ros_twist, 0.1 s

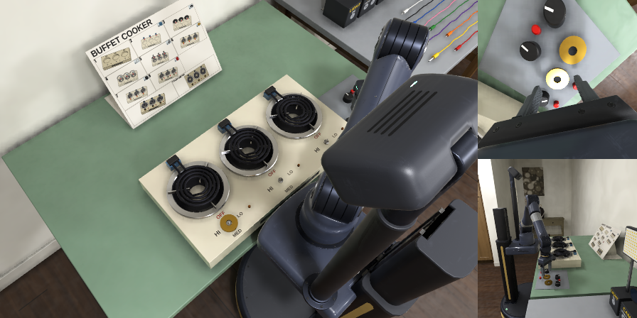R 261 -451 50, 0 1 -100, -59 -81 -1, 67. Base. Camera -62 429 1118, 37 -33 -87, -66 -75 0

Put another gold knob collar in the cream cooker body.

twist: {linear: {x: -0.003, y: 0.005, z: -0.064}, angular: {x: 0.00, y: 0.00, z: 0.00}}
gripper: {position: 0.067}
cmd_vel: {linear: {x: 0.000, y: 0.000}, angular: {z: 0.00}}
